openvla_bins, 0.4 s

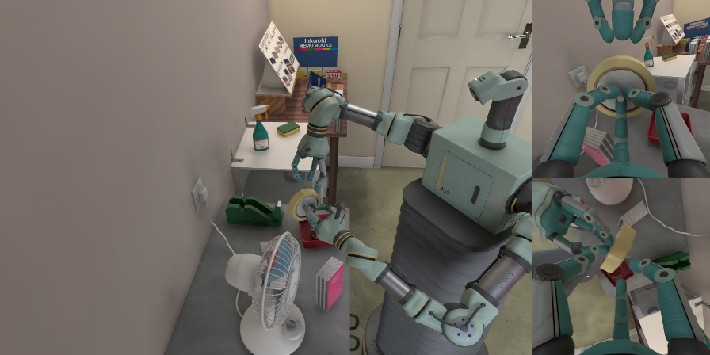R 128 3 1166, -13 88 47, -52 -46 72, 48, tips 0 -50 147, 19 11 149, -20 12 150. L 137 98 1178, -51 -50 70, 81 -56 19, 6, tips 0 10 146, 9 -5 146, -10 -6 146. Base. Camera 1107, -8 -78 -62

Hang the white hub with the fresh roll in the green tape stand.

124 134 135 126 129 129 55 128 128 128 121 124 126 136 124 126 128 128 128 128 128 128 0 128 128 128 128 128 128 128 128 128 128 128 128
